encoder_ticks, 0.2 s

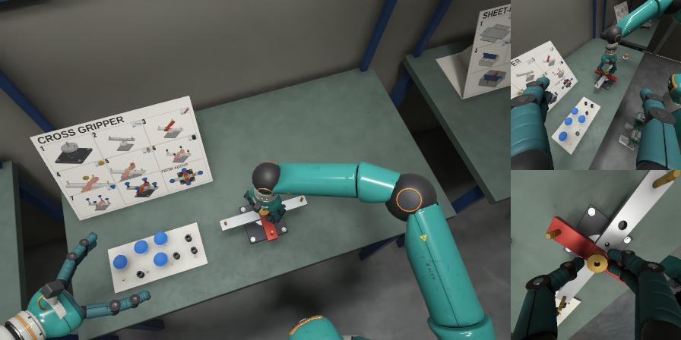R joints 118 30 -107 76 -61 67 21, 507 1 99, 1 1 -100, -78 -63 -1, 33, tips 0 -26 145, 12 24 147, -12 24 146. L joints 36 73 35 105 -62 95 -108, 388 339 403, 45 -75 -48, -86 -51 -2, 126, tips 0 75 145, 12 -74 147, -12 -74 147. Torso joints 476. Base. Camera 198 133 1108, 39 -13 -91, -30 -95 1
3389,2385,830,2916,1351,2806,2292,33,0,-26,145,12,24,147,-12,24,146,2453,2874,2444,3240,1346,3123,816,126,0,75,145,12,-74,147,-12,-74,147,476,0,0,2048

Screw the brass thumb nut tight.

3369,2391,867,2916,1319,2832,1985,33,0,-26,145,12,24,146,-12,25,146,2454,2875,2444,3239,1347,3123,816,126,0,75,145,12,-74,147,-12,-74,147,476,0,0,2048
